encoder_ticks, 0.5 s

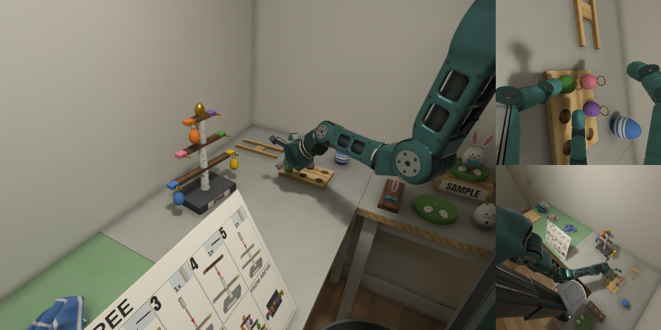R joints 22 1 84 26 -48 58, 510 -186 83, 54 -58 -61, -42 -81 40, 73, tips 0 -31 152, 62 36 153, -27 15 153. Torso joints 780. Base. Camera 52 612 617, 54 -66 -53, -77 -64 1
2296,2057,2999,2348,1505,2704,73,0,-31,152,62,36,153,-27,15,153,780,0,0,2048

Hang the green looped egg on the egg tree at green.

2310,2098,2905,2381,1544,2653,73,0,-32,153,62,36,153,-27,16,153,780,0,0,2048
